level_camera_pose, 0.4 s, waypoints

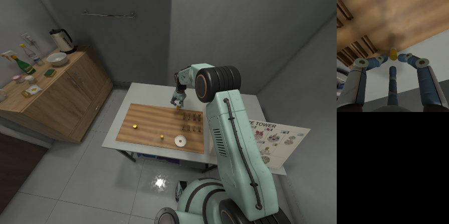R 79 689 535, 0 100 0, -41 0 91, 28, tips 0 -22 147, 19 11 147, -19 11 147. Base. Camera 1559, 0 83 56, 100 0 0
R520672384500600500459500591028t500500500i500500500m500500500 B500500500

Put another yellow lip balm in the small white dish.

R519673384500600500459500591028i499499500
